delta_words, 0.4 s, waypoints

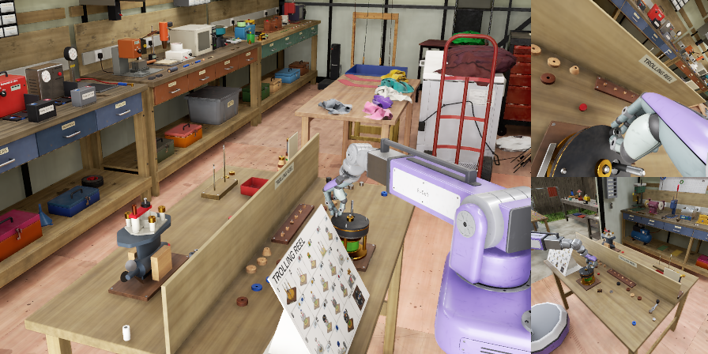R 226 765 1676, 16 99 -3, -67 13 73, 9, tips 15 35 121, 24 59 122, 6 59 121, -9 30 76, -18 32 67. Base. Camera 907, 0 36 93, 100 0 0

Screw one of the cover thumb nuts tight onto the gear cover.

R left 2 up 1 tipaway 8 cw 52 tipright 1 close 9t503520491i498490497m499492496r500498494l502498494 B500500500
